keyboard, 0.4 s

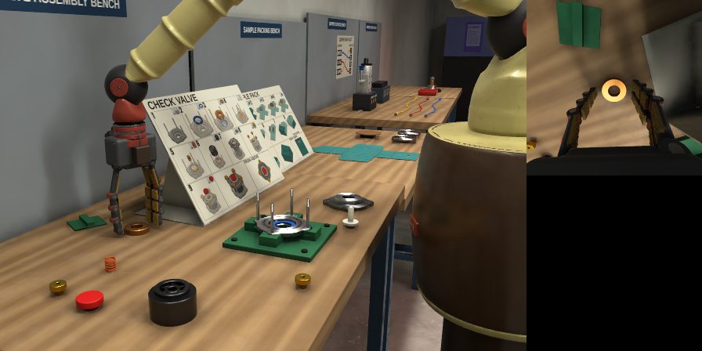R -267 363 1003, 0 100 0, 71 0 71, 72. Base. Camera 390, 0 26 97, 100 0 0

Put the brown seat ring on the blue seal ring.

> f1 x30
